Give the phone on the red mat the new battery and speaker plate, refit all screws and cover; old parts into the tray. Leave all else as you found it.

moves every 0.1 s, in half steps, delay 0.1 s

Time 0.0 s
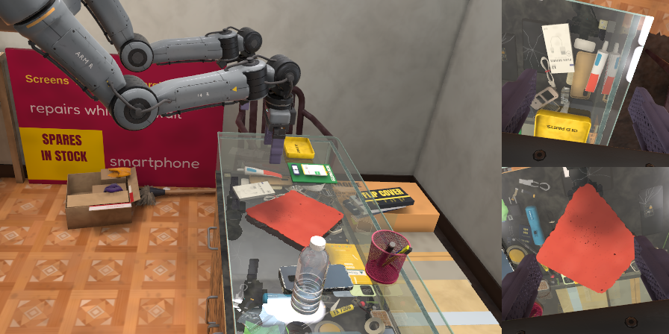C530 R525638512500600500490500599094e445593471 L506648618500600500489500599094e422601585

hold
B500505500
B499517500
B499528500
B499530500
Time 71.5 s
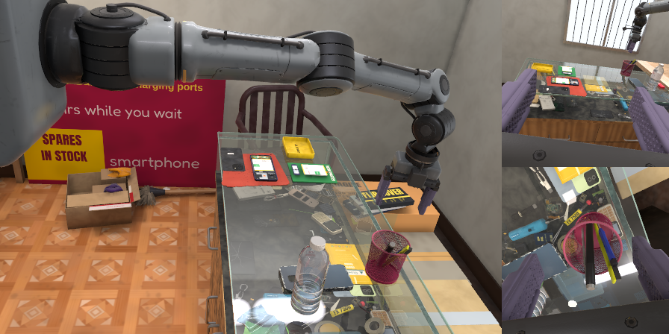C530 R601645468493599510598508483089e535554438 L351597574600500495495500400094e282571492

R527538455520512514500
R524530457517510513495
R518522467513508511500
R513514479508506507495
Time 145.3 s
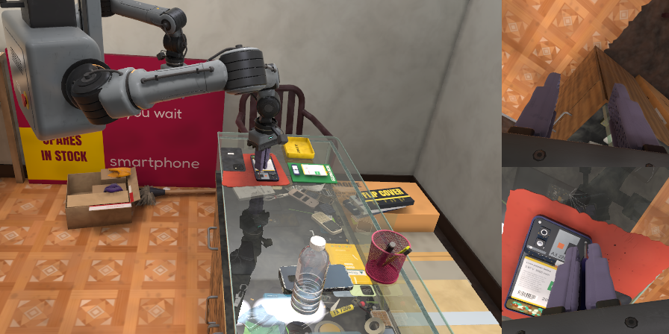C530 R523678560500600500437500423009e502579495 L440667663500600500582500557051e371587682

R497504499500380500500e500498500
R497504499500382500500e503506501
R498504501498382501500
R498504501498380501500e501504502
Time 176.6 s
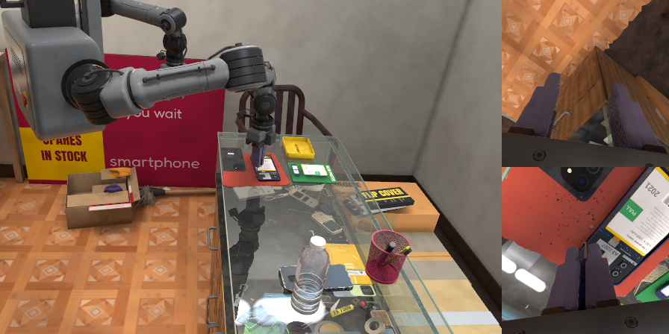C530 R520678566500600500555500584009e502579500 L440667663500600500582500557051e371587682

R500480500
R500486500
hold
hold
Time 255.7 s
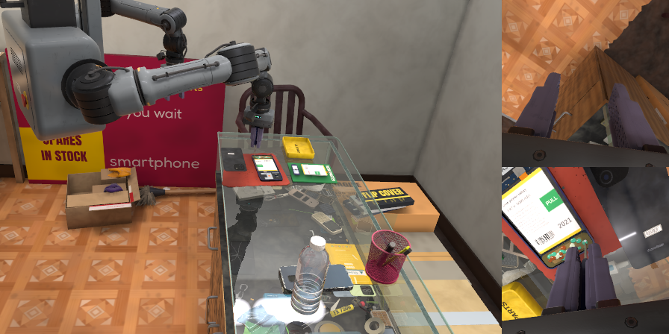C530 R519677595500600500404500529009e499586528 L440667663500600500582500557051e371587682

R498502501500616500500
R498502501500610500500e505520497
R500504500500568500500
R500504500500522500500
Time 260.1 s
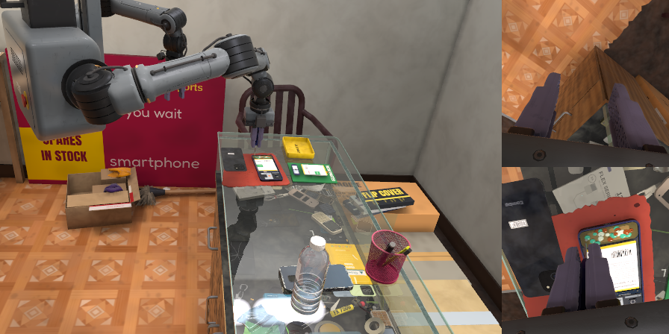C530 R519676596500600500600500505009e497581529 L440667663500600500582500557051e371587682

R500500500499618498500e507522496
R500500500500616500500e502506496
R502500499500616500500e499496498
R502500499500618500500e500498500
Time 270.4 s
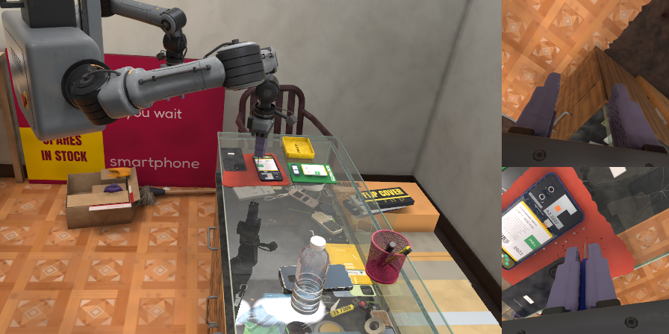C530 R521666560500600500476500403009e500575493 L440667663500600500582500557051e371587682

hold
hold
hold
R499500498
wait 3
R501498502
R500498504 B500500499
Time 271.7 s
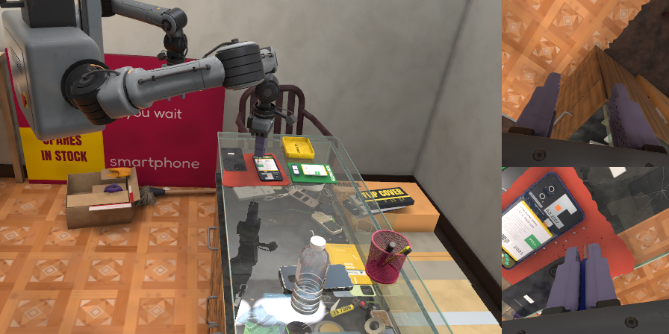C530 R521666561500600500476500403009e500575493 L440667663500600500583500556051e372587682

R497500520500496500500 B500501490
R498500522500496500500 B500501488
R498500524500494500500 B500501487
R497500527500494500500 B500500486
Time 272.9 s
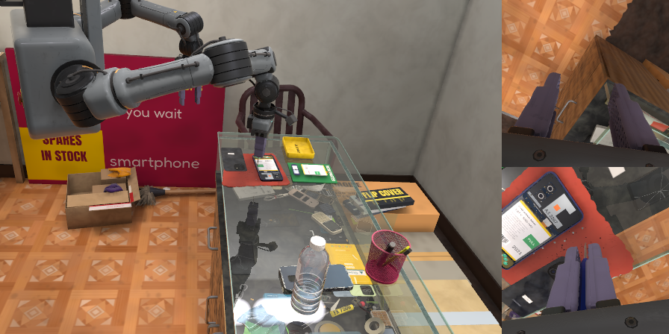C530 R521666560500600500477499403009e493575496 L457667653500600500590500543051e392587683

R495500544502490499500 B500501477
R492500543502490499500 B500501476
R492500543500490500500 B500501476
R496500546500492500500 B501501476
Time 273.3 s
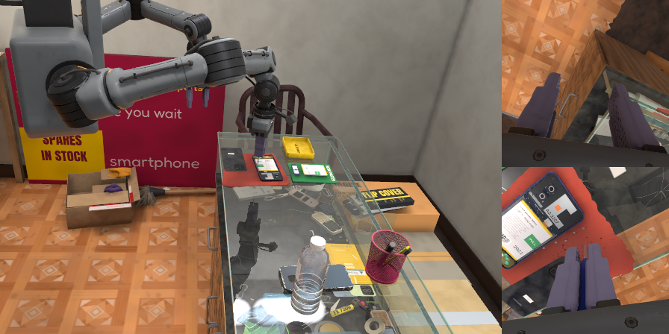C530 R520666560500600500477500403009e489576496 L464667648500600500593500537051e402587682

R495500544500492500500e494496547 B501501477
R494500542500490500500 B500502477
R494500542500490500500 B500502477
R493500545500490500500 B500501477
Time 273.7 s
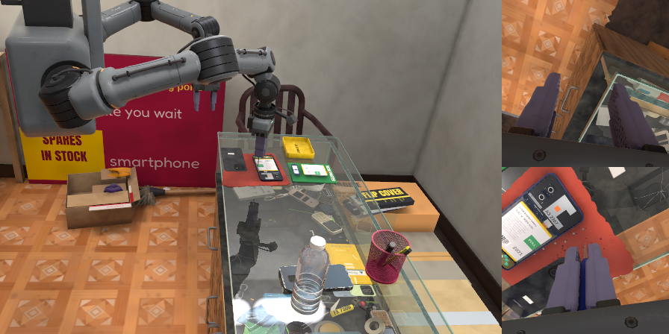C530 R521666560500600500477500403009e485575499 L471667642500600500595500530051e411587680

R497498543500492500500 B501501478
R495500540500492500500 B501501478
R494500538500492500500 B500501479
R496500537500492500500 B500501480
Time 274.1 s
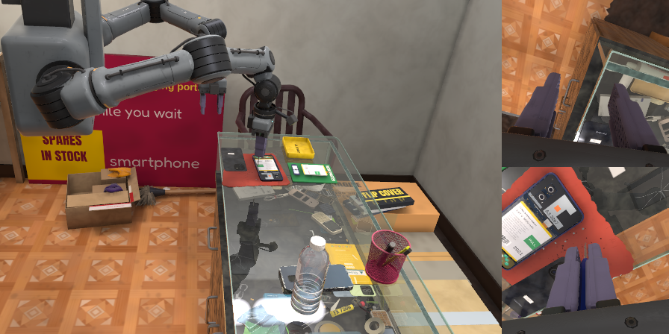C530 R521666560500600500477500403009e481576501 L478667635500600500597500523051e421587678

R496500534500492500500 B500501481
R496500534500494500500 B500500482
R496500530500494500500 B501500484
R496500525500494500500 B501501485
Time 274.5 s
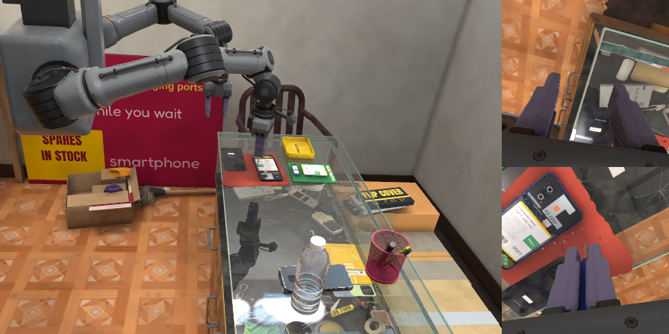C530 R521666560500600500476500403009e477577503 L482667630500600500598500518051e428587675

R499500526502494499500 B500501487
R498500524 B500501488
R496500518500496500500 B500500490
R498500517 B500500491
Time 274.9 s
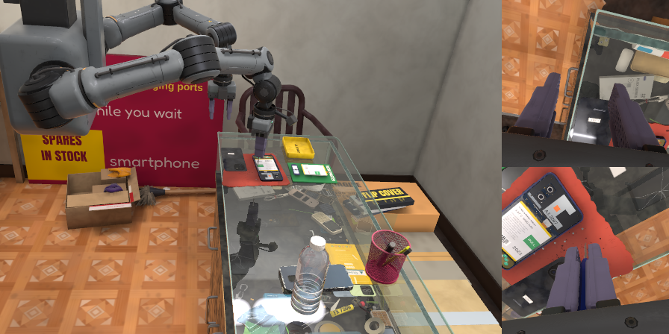C530 R521666560500600500476500403009e475578504 L486667626500600500599500513051e434587674

R498500513500496500500 B500500493
R499500510 B500501494
R499500507 B500501496
R500500504
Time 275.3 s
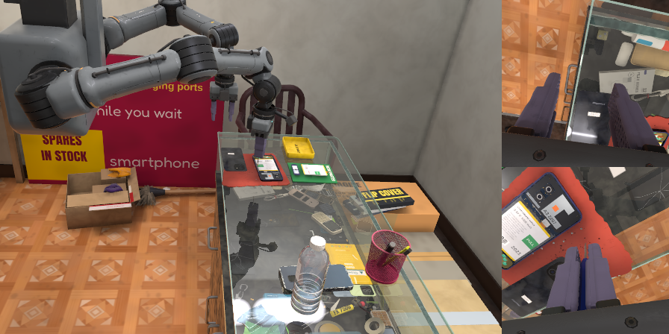C530 R521666560500600500477500403009e473578505 L488667623500600500599500511051e437587672

hold
hold
R505486502503498501500 L513502483493500499470e504496495
R512476505508494502500 L531502462485498497500e509486488
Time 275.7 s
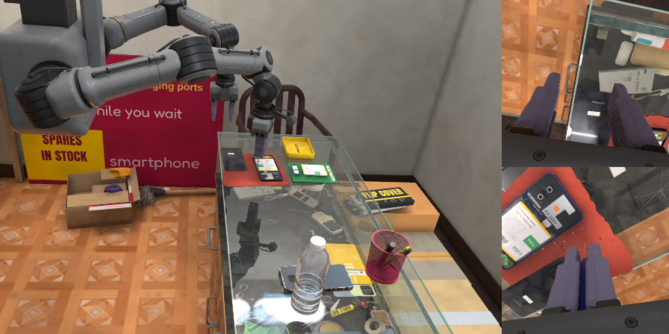C530 R521666560500600500476500403009e473578505 L488667623500600500599500511051e437587672

R534492515530482508500 L551502439474496494500e512484484
R553518525553470512500 L564504422467496494500e518502483
R560532526563464510500 L570506412461496492500
R558534525561466507500 L572504409459496493500
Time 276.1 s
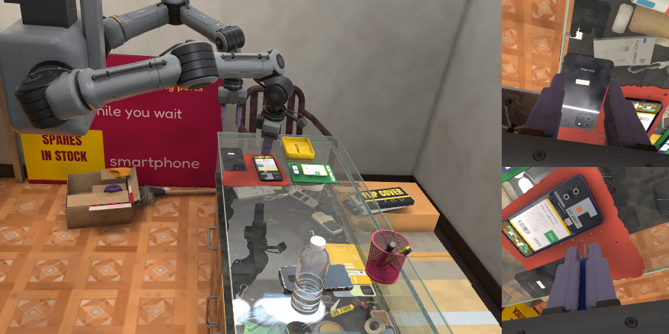C530 R528665563493597521489520403009e475582500 L498668610503598482599499513034e440585669

R543534519545478502500 L573502410459496493500
R526534513528488500500 L574502412459496493500
R511532507513494499500 L573502413459496493500
R503530505 L569502415459496493500
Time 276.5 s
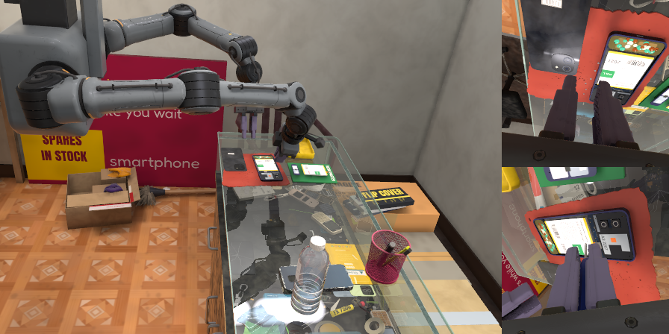C530 R537672567483585550505552415009e478596498 L514668591508588454599499516021e447594663

R500516504 L557502431468496495500
L541502451477498497500
R500500500 L522500474486498496500
hold
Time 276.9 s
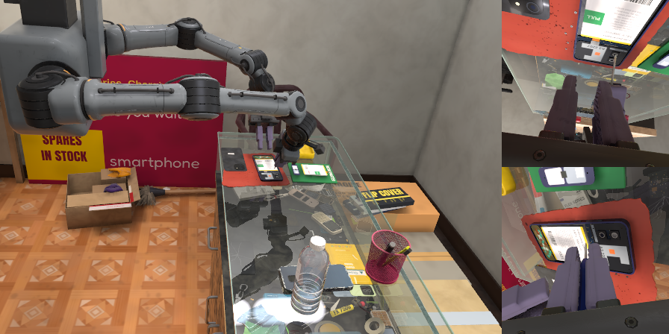C530 R537676568483584552506553415009e478599499 L527669575512575435598500518021e452603657

hold
L500500500
hold
L500500500
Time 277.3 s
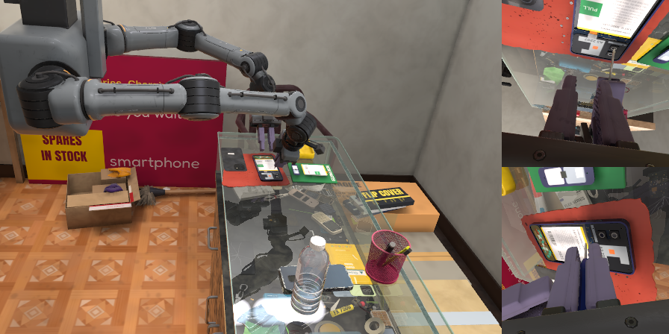C530 R537676568483584552506553415009e478599499 L528669574513573433598500519021e452604657

R500504500 L501508497
R501508502 L501522490
R502512499 L502536483
R501514497 L504548479
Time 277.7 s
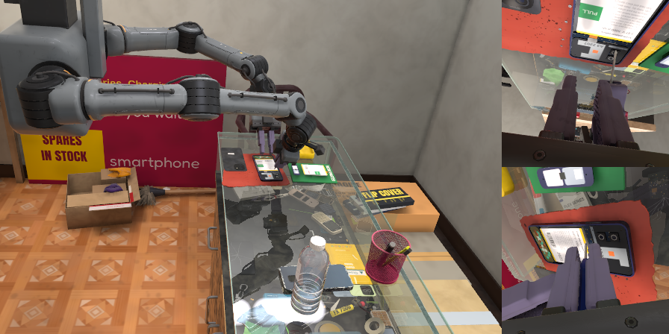C530 R537677568483584552506553416009e478599499 L528672573513573433598500518021e453606656

R500512500 L505548481
R499510503 L504538486
R500508504 L502530495500500500500
R498508505 L499526498
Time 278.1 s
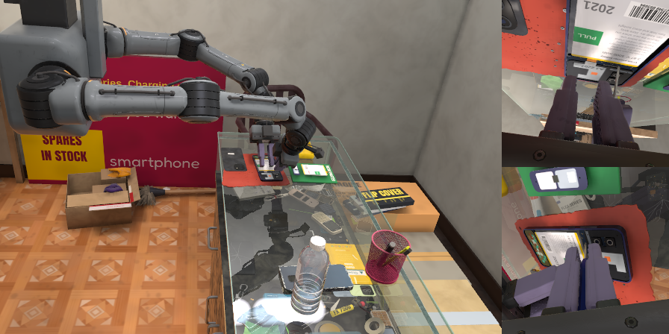C530 R537680568483584552505553416009e478601500 L529681569513573433598500518021e455611652

R498508505 L500520500
L499512503
R498508505500500500500 L499506503
L499504503
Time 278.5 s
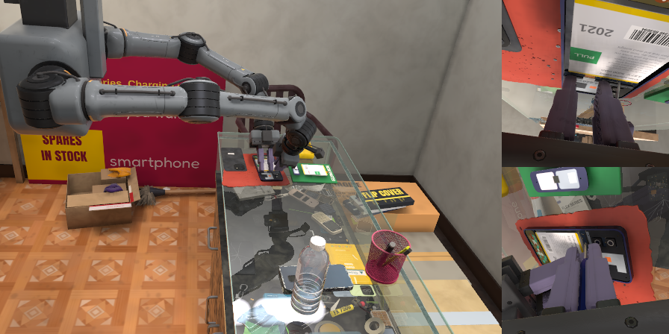C530 R538680569483584552505554416009e478601500 L529685569513573433598500518021e455613651

hold
hold
hold
hold
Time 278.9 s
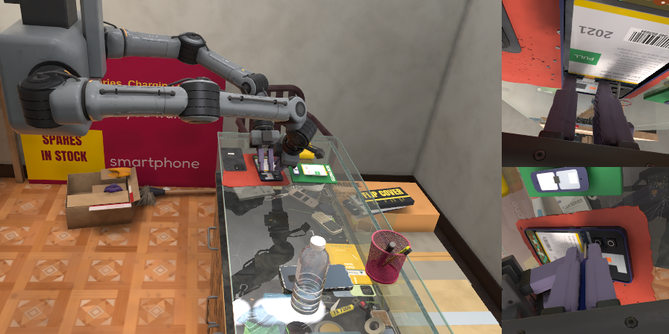C530 R538680569482583552505554416009e478602501 L529685569513573433598500518021e455614651

hold
L498504501500500500493
Le502492499
hold
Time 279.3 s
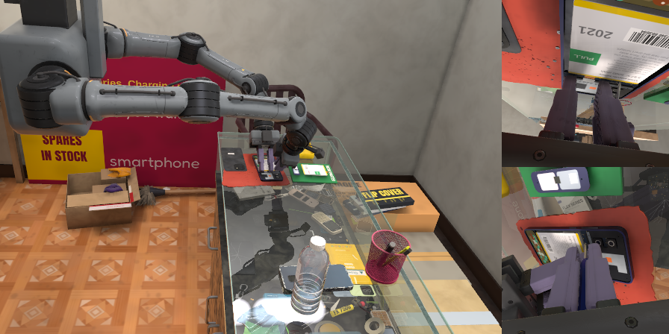C530 R538680569483583552505554416009e478602501 L529685569513573433598500518021e455614651

hold
L498504501501500502495
hold
R497508502 L498504501502500499497
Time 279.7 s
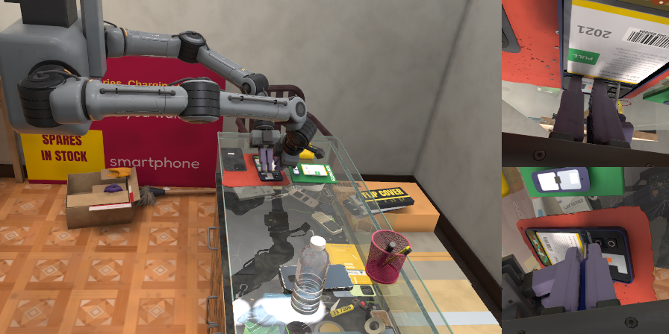C530 R538680569482583552505554416009e478602501 L529685569512573433598500518011e455612651

hold
L498502501500500500497
L498500501500500500497
L497498499500500500497
L497496499500500500497
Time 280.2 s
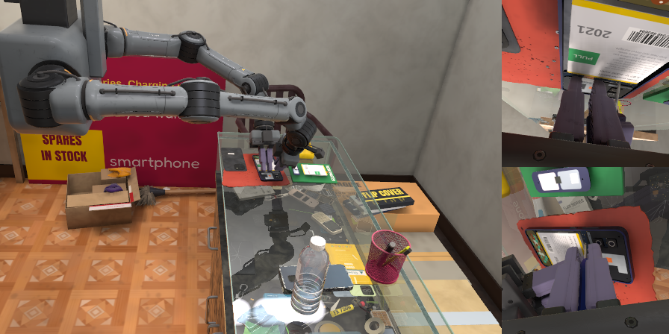C530 R538680569483583553505554416009e478602500 L529685569513573433598500518011e455612651

L497494499500500500497
L498494501500500500497
L500496500500500500497
L500498500500500500497
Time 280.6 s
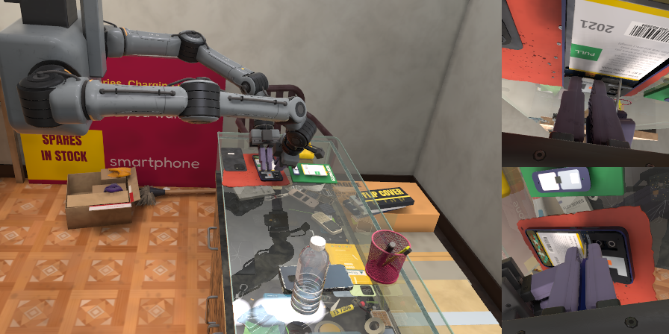C530 R538680569483583553505554416009e478602500 L529684569513573433598500518010e455612651

L498498501500500500497
L498500501501500502497
L498500501501500502497
L498500501500500500497
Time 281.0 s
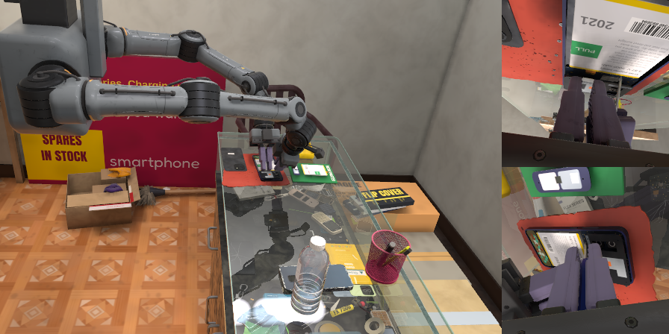C530 R538680569483583553505554416009e478602500 L529684569512573433598500518010e455612651

L498500501500500500497
L498500501500500500497
R499500494 L500500500500500500497
R502488487
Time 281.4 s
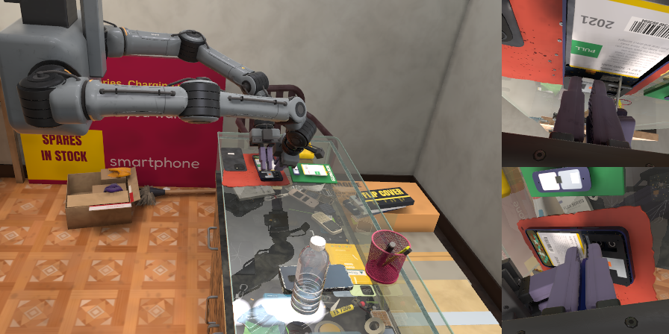C530 R538680569483583553505554416009e478602500 L529684569512573433598500518010e455611651

R499472482498502497500 L497490502
R491462484498502492500 L491474500
R484466495498502492500 L469476494
R479480507500502491500 L439492489
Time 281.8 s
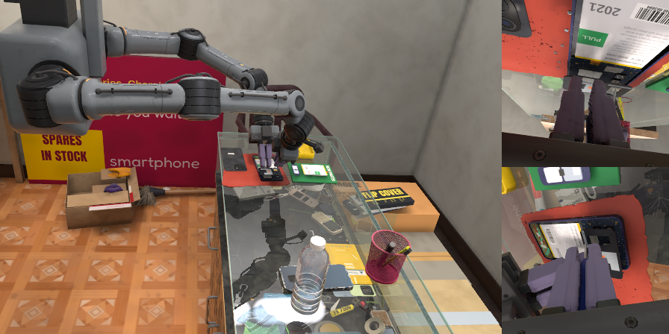C530 R536674566487585552506553415009e478597494 L527680569513573433598500518010e455610653

R482494508499502494500 L414504486
L405506482
L418508484
L441512490e481506522
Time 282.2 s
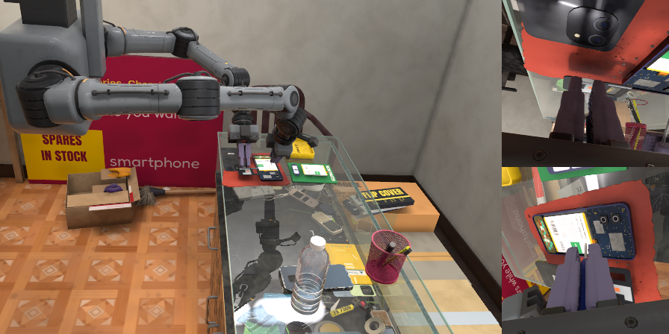C530 R533672567490585551507552415009e478594488 L508681566513573433598500519010e448612663

L466520492
R500500500 L489526497
L497522499
L500512500
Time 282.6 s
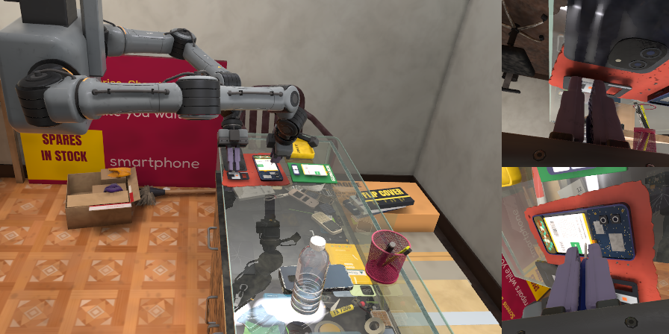C530 R534672567490585551507552415009e478594488 L502685565512573433598500518010e445614665

L500506500
L500504500
hold
L500502500
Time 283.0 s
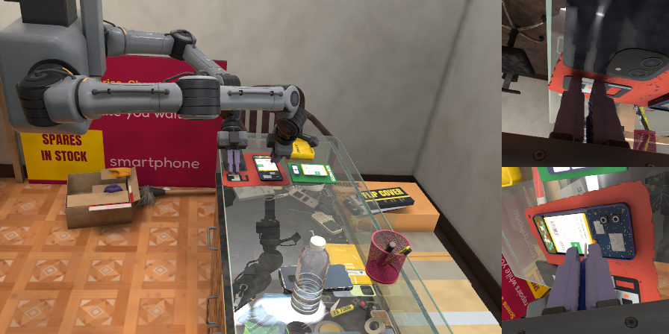C530 R534672567490585551507552415009e478594488 L502686565512573433598500518010e445615665

hold
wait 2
L500502500500500500511
hold
hold
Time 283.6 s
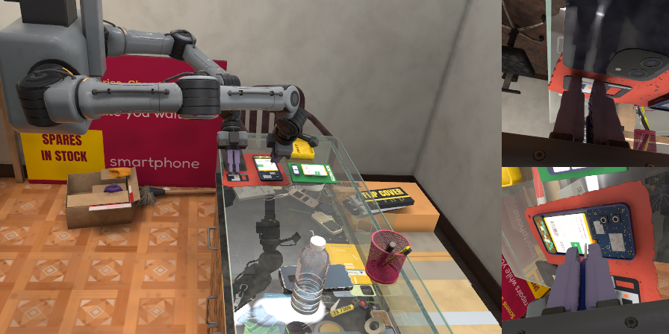C530 R534672567490585551507552415009e478594488 L502686565512573433598500518010e445615665

hold
L500498500
L500486500
L504474502502500499540
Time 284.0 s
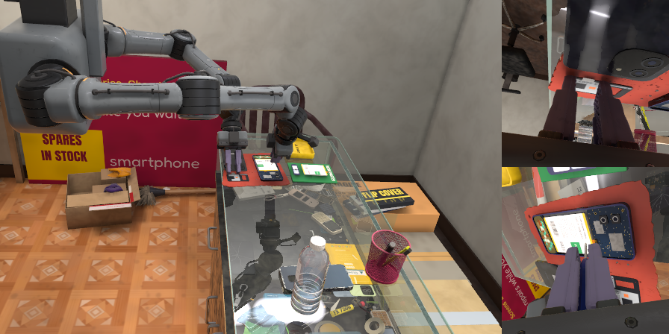C530 R534672567490585551507552415009e478594488 L502686565512573433598500518021e445615665

L511474512507500501540
L522482527515500503540
L540492546526500506538
L553500564537500509500
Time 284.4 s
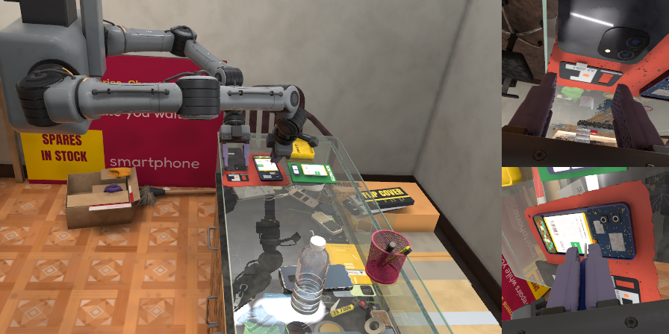C530 R534672567490585551507552415009e478594488 L505682568512577438598500518064e446611665

L560500574544500509500e546438439
R498502505502500499500 L561500576546500508500e545438426
R494506522510500501500 L560498574544500509500
R489514541518500504500 L555496568541500507500
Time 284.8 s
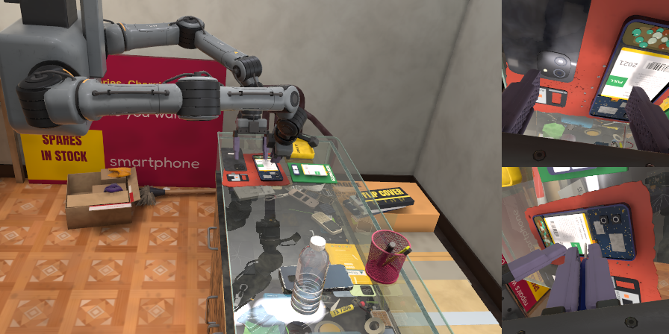C530 R534672568490585552507552415009e478595488 L517682583507593464598500518088e455599652

R485520559525500504500 L541498553532500505500
R483524567528500505500 L525500536523500503500
R484520557524500505500 L512500516
R489512538515500503500 L503500505504500500500
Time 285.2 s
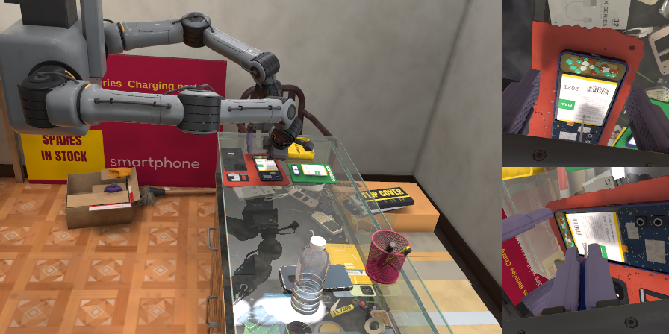C530 R531676578488577563506564423009e479604488 L526681594502599485598500518088e461593637

R496506518507500501500
hold
hold
hold
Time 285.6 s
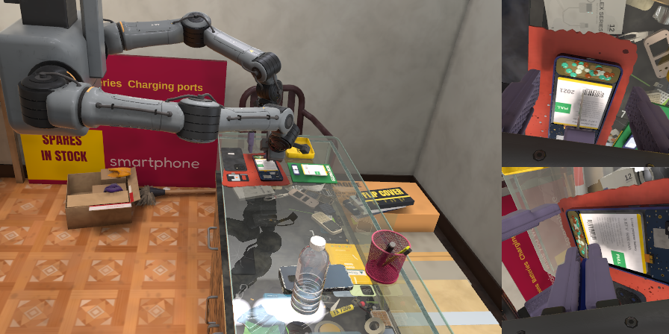C530 R529678585487570570505571430009e479608489 L527681595502599488598500518088e461593636

L501518502
L501534502
L501536502
L501526502
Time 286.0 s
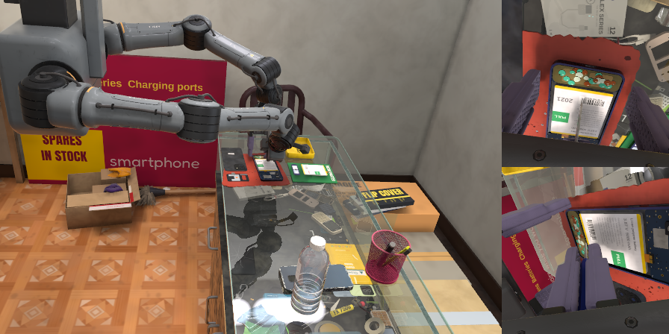C530 R529678585487570570505571430009e479608489 L527686595502599489598500518088e462595636

L500516500
hold
hold
L500500500500500500495
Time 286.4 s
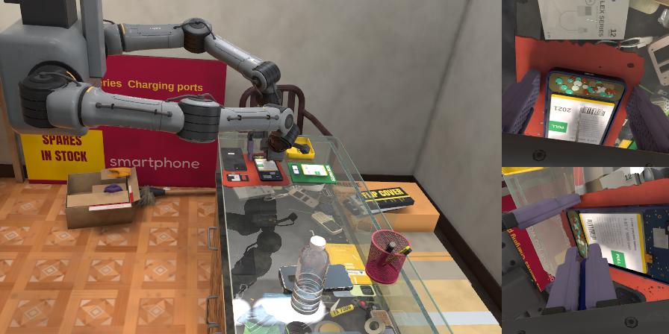C530 R529678585487570570505571430009e479608489 L527688595502599488598500518088e462597635

hold
L500500500500500500495
hold
hold
L500500500500500500495
